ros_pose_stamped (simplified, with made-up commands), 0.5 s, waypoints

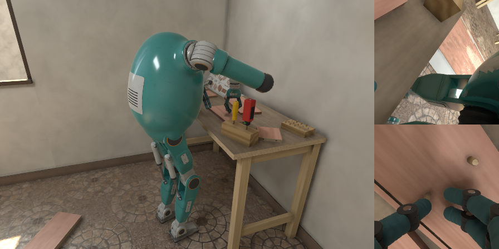R 394 -76 809, 1 -1 -100, -58 81 -2, 12, tips 0 -14 144, 12 16 146, -12 15 146. L 230 13 876, -31 -76 -57, -70 -22 67, 126, tips 0 75 145, 12 -74 147, -12 -73 147. Base. Camera -623 -1047 1325, 52 75 -41, 83 -56 1
right_pose: {position: {x: 0.3942, y: -0.0764, z: 0.8088}, orientation: {x: -0.306, y: 0.952, z: -0.008, w: 0.003}}
right_gripper: {position: 0.0123}
right_thumb: {thumb_x: 0.0000, thumb_y: -0.0142, thumb_z: 0.1437}
right_index: {index_x: 0.0115, index_y: 0.0156, index_z: 0.1465}
right_middle: {middle_x: -0.0115, middle_y: 0.0148, middle_z: 0.1463}
left_pose: {position: {x: 0.2303, y: 0.0133, z: 0.8763}, orientation: {x: 0.779, y: -0.424, z: 0.048, w: 0.459}}
left_gripper: {position: 0.1261}
left_thumb: {thumb_x: 0.0000, thumb_y: 0.0751, thumb_z: 0.1454}
left_index: {index_x: 0.0115, index_y: -0.0736, index_z: 0.1468}
left_middle: {middle_x: -0.0115, middle_y: -0.0734, middle_z: 0.1467}
base: {forward: 0.0000, left: 0.0000, turn_left: 0.000}

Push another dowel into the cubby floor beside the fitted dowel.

right_pose: {position: {x: 0.3921, y: -0.0753, z: 0.7936}, orientation: {x: -0.307, y: 0.952, z: -0.003, w: -0.002}}
right_gripper: {position: 0.0167}
right_thumb: {thumb_x: 0.0000, thumb_y: -0.0190, thumb_z: 0.1479}
right_index: {index_x: 0.0115, index_y: 0.0156, index_z: 0.1466}
right_middle: {middle_x: -0.0115, middle_y: 0.0150, middle_z: 0.1462}
left_pose: {position: {x: 0.2313, y: 0.0135, z: 0.8765}, orientation: {x: 0.779, y: -0.424, z: 0.048, w: 0.459}}
left_thumb: {thumb_x: 0.0000, thumb_y: 0.0752, thumb_z: 0.1457}
left_index: {index_x: 0.0115, index_y: -0.0731, index_z: 0.1471}
left_middle: {middle_x: -0.0115, middle_y: -0.0730, middle_z: 0.1470}
base: {forward: -0.0001, left: 0.0000, turn_left: 0.000}
